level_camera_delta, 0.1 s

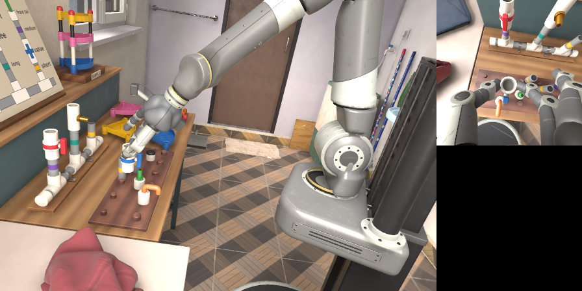R -178 385 753, -57 82 0, -6 -4 100, 25, tips 0 -27 175, 30 94 176, 0 22 177, -30 94 176. Base. Camera 544, 7 42 91, 99 -15 0

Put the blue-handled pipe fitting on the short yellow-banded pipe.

R475492545500500500485t500527489i500500500m500461480r500500500 B500500500
